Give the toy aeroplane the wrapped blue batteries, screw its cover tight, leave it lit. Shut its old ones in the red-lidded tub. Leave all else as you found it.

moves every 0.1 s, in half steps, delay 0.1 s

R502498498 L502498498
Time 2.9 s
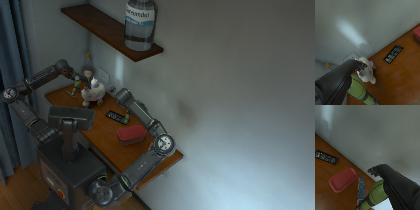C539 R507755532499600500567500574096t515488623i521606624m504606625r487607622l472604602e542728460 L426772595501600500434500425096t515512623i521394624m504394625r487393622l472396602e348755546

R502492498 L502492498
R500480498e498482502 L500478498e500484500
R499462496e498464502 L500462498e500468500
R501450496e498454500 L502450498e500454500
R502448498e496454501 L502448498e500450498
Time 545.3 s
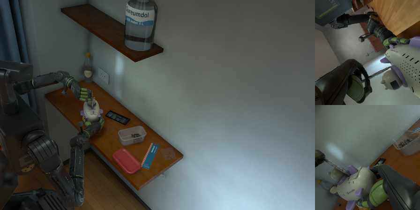C539 R446803572471513595596502528073t516503625i521592626m504590625r488585621l472604602e443822449 L446763573599517505495501600000t518461605i519445607m507454563r490456556l478458550e332784606

hold
hold
hold
hold
Lt506476485
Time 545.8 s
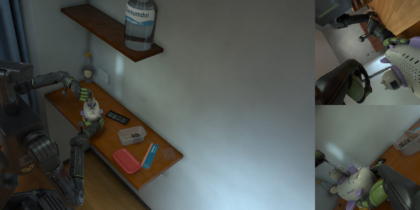C539 R446803572471513595596502528073t516503625i521592626m504590625r488585621l472604602e443822449 L446764573599517505495501600000t518461605i519445607m507454563r490456556l478458550e332784606

hold
hold
hold
hold
hold
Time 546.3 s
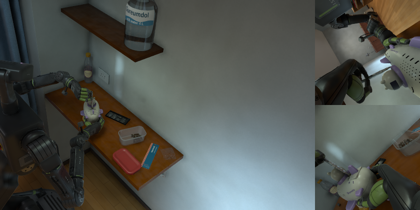C539 R446803572471513595596502528073t516503625i521592626m504590625r488585621l472604602e443822449 L446764573599517504495501600000t518461605i519445607m507454563r490456556l478458550e332784606

hold
hold
hold
L502512502499524504500
L501512506499548504500
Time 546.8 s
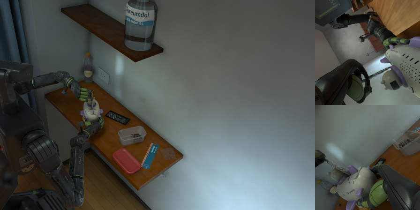C539 R446803572471513595596502528073t516503625i521592626m504590625r488585621l472604602e443822449 L446764573599517504495501600000t517461605i519445607m507454563r490456556l478458550e332784606

L501512506498558502500
L501510504498554500500
L500498500498534500500
L500486498500508500500
L497486492505468493500e454500505
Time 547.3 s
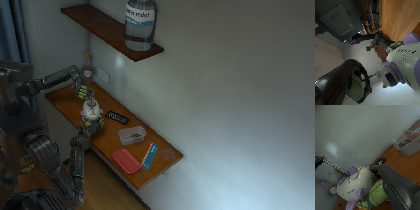C539 R446803572471512595596502529073t516503625i521592626m504590625r488585621l472604602e443822449 L446764573592519465536503593000t518461606i519445607m507454563r490456556l478458550e346785605

L492490489510436484500t504477486i509530468e406506504
L488496486511428482500t503481490i508528472m500500499e400492507
L492494487508442489500t503479488i508529470e429470515
L499494490503458493500t504476485i509530467e462462516
L503496493502466498500t504478487i509529469
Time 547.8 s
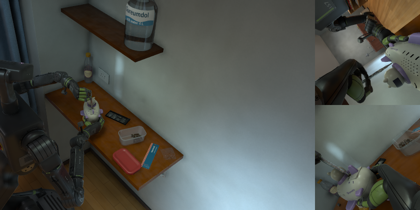C539 R446803572472513595596502528073t516503625i521592626m504590625r488585621l472604602e443822449 L445762573599510510490495599000t519461606i519445607m507454562r490456556l478458550e329783607

L503498493500468498500t503481490i508528472
L503498493500468498500t502485494i507526476m500500499r500500498l500499499e517522491
L503498493502466500500t501490497i506523480r500499498
L505498493502458502500t501493498i505521483r500500499
L507500495500444502500t501489495i505521482m500500501
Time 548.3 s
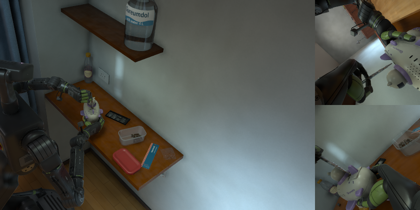C539 R446803572472513595596502528073t516503625i521592626m504590625r488585621l472604602e443822449 L445761572592508539461494592000t519463607i519446607m507454561r490456554l478458550e332784606

L510496497500436500500t502482491i506521480r500501501l500500501e619576433
L510496500498428500500t502476486i506523476
L511498504493416505500t503473483i507524473
L509496507489410506500t503470480i508526469l501501501
L504498501490426503500t504470480i509527467
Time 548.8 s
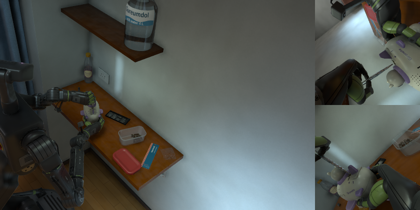C539 R446803572472513595596502528073t516503625i521592626m504590625r488585621l472604602e443822449 L446760575552511585415496553000t519465607i519448607m507454562r490457555l477458550e364800588

L500502498496452503500t503472482e569494445
L498502500500472502500t503474484i509528468
L498502500502484502500t502479489i508527472r500499499l500499499
Lt502484492i507526476m500499498r500499498l500499498
Lt501488495i506523480
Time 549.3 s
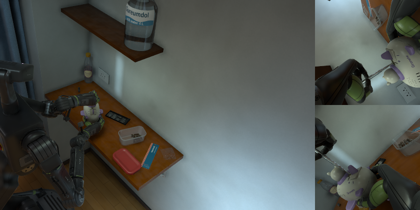C539 R446803572471512595596502528073t516503625i521592626m504590625r488585621l472604602e443822449 L446761576513516598401497513000t519462606i519446607m507454562r490457556l478458551e382798576

Lt500492497i505520483m500500499
Lt500490496m500501501r499500500l500500501
L498498500500502500500
L498498498500516500500t501486494i505517484m500501502r500500501
L498498498498528500500
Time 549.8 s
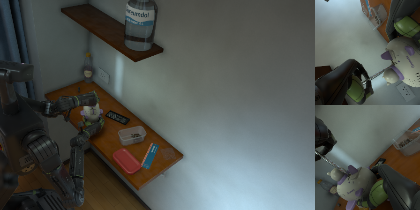C539 R446803572471512595596502529073t516503625i521592626m504590625r488585621l472604602e443822449 L446761575513515598401496513000t519466607i519448607m507454561r489456554l477457550e382798576

L496500501498512500500
L498502502500486500500
L500502498502478500500
L500500498502484500500
L498500498
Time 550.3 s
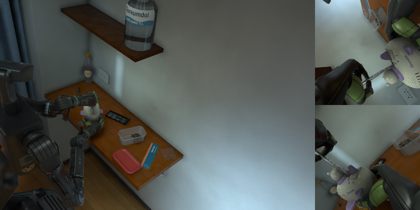C539 R446803572471512595596502529073t516503625i521592626m504590625r488585621l472604602e443822449 L446761575515515598401496516000t519466607i519448607m507455562r490456555l477458550e381799576

hold
hold
hold
hold
L500494500498518500500
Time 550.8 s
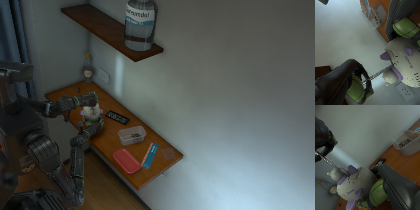C539 R446803572471512595596502529073t516503625i521592626m504590625r488585621l472604602e443822449 L446761575512515598401496513000t519466607i519448607m507455562r490456555l477458550e382799576

L502492500498532500500
L500496500498512500500t499486494i504517485r500500501l501501501
L498500500500486500500
L500502498502480500500
L500502498500486500500
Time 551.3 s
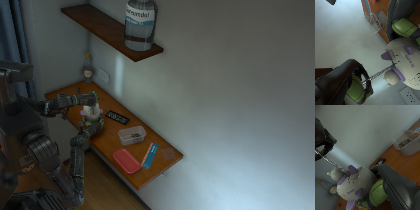C539 R446803572471512595596502528073t516503625i521592626m504590625r488585621l472604602e443822449 L446761575519516597402496520000t519466607i519448607m507455562r490456556l478458551e380799577

L498500500500492500500
L498498500
hold
hold
hold
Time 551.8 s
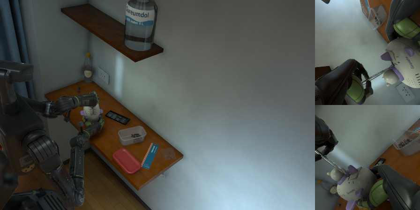C539 R446803572471512595596502529073t516503625i521592626m504590625r488585621l472604602e443822449 L446761575512516598401496513000t518466607i519448607m507455562r490456556l478458551e382799575

L502496500500520498500
L502494500498532498500
L500496502498512498500t500484492i504518483
L500500502500486500500t500486493i504517485
L500502500502480500500
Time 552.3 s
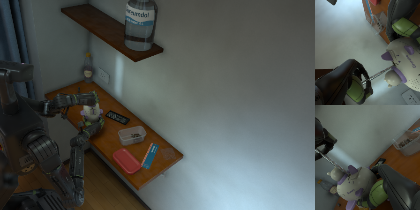C539 R446803572471512595596502528073t516503625i521592626m504590625r488585621l472604602e443822449 L447761575524517596403497525000t518466607i519448607m507455562r490456556l478458551e378800578

L500500498502486500500t500486494
L498500500500492500500
hold
hold
hold
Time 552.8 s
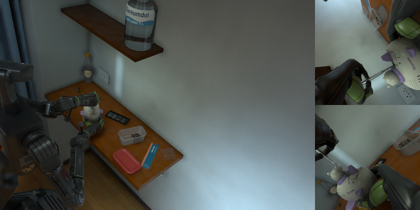C539 R446803572471512595596502529073t516503625i521592626m504590625r488585621l472604602e443822449 L447761575514516598401497514000t518465607i519448607m507455562r490456556l478458551e382799575

hold
L496496499500500498500
L496494499
L496498499500498498500
L498502500
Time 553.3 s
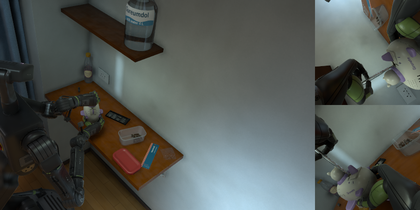C539 R446803572471512595596502529073t516503625i521592626m504590625r488585621l472604602e443822449 L447761575514516598401498514000t518465607i519448607m507455562r490456556l478458551e382799575

L496510503495500497500
L495514507491504495500
L495512505493524495500
L494510503495548497500t502482491i505520483
L492508503498558498500t503479488i506522479
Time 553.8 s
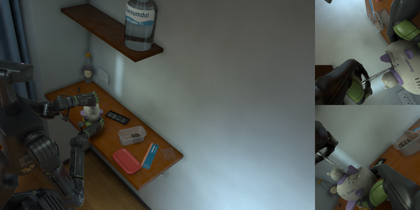C539 R446803572471512595596502529073t516503625i521592626m504590625r488585621l472604602e443822449 L446763575526519595403502526000t516465607i519448608m507455562r490456556l478458551e378802576

L492508503499560496500t504476486i506524476
L496510503500560498500t505474484i507526473
L496508501500562500500t506472482i508527469
L496508501500562500500t507472481i508528468e387456570
L496510503500560500500i508529467
